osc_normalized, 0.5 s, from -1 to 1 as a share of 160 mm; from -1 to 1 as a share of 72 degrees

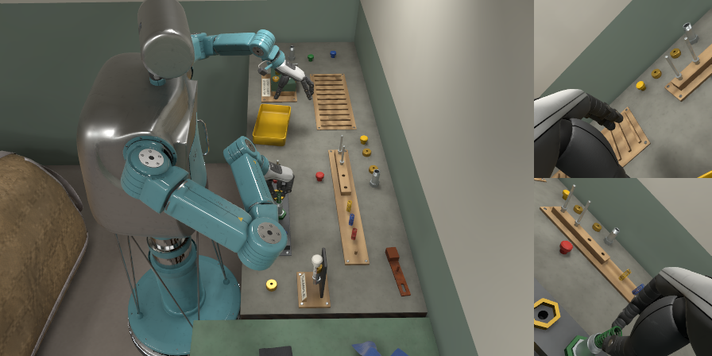R 372 -46 124, 2 3 -100, 99 13 2, 3, tips 16 32 124, 16 56 125, 7 46 62. L 429 380 167, 0 0 -100, -100 0 0, 96, tips 15 12 123, 21 -106 124, 4 -106 125. Base. Camera 339 -998 1139, 0 71 -71, 100 -1 -1

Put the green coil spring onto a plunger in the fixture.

[0.000, 0.001, -0.069, 0.000, 0.000, 0.000, 1.00, 0.000, 0.000, 0.000, 0.000, 0.000, 0.000, 0.000, 0.000, 0.000, 0.000, 0.000, 0.000, 0.000, 0.000, 0.000, -1.00, 0.000, 0.000, 0.000, 0.000, 0.000, 0.000, 0.000, 0.000, 0.000, 0.000, 0.000, 0.000]
